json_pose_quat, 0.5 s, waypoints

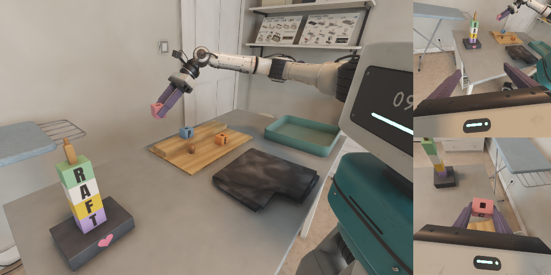R 596 -456 1010, 60 37 -71, 53 -85 0, 53. L 420 324 1051, 29 -82 -50, -80 -49 33, 128. Base. Camera 404 257 1254, 1 -90 -44, -100 -2 2
{"right": {"position": [0.596, -0.456, 1.010], "rotation": [0.104, -0.889, -0.253, -0.367], "gripper": 0.053}, "left": {"position": [0.420, 0.324, 1.051], "rotation": [0.363, 0.792, -0.350, 0.345], "gripper": 0.128}, "base": [0.000, 0.000, 0.000]}

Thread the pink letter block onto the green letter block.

{"right": {"position": [0.599, -0.381, 1.104], "rotation": [0.057, -0.915, -0.129, -0.379], "gripper": 0.039}}
